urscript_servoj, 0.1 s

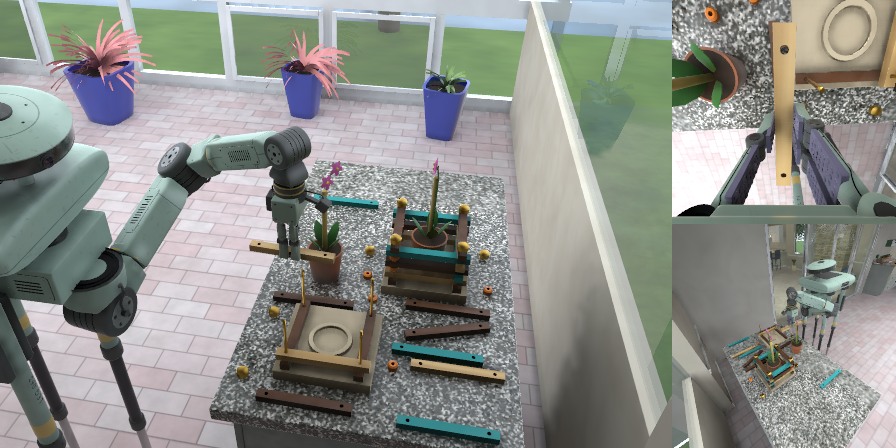R joints -80 113 59 99 59 114 -28, 599 172 170, -1 0 -100, -7 -100 0, 19. Torso joints 612. Base. Camera 867 -796 967, -14 79 -59, 98 18 0
servoj([-1.4038, 1.9772, 1.0352, 1.7264, 1.0360, 1.9931, -0.4853])
rq_move(215)
set_torso([0.612])
set_base([0.000, 0.000, 0.0000])

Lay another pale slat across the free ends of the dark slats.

servoj([-1.2582, 2.0241, 1.1048, 1.6034, 1.0600, 1.9732, -0.5109])
rq_move(255)
set_torso([0.611])
